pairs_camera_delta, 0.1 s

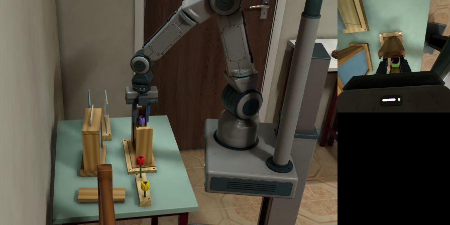R -101 22 1648, -6 87 50, 98 -4 18, 33. Camera 993, 5 -86 -50

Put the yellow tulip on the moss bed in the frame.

position x=-2 y=+0 z=-1
